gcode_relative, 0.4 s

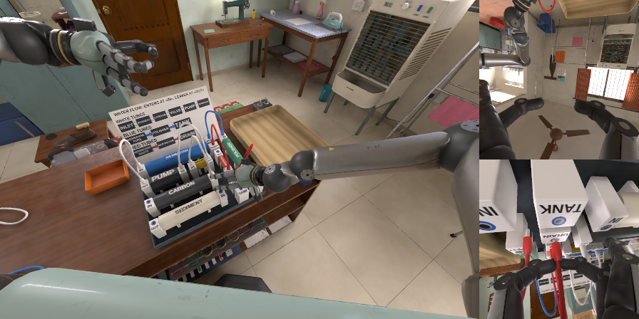R 509 71 930, 48 58 -65, -70 70 11, 2, tips 0 -12 128, 23 78 145, 0 8 130, -23 78 145. L 533 237 1313, 23 -96 -18, 97 23 -1, 42, tips 0 31 129, 23 -103 129, 0 -29 130, -23 -102 129. Base. Head 6 50. Camera 130 10 1475, 63 6 -77, 10 -100 0

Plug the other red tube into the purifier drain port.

T1 G91 G1 X-0.1 Y0.3 Z14.5 A0.0 B0.0 C0.0 S0.0
T2 G91 G1 X0.0 Y0.0 Z0.0 A0.0 B0.0 C0.0 S42.5
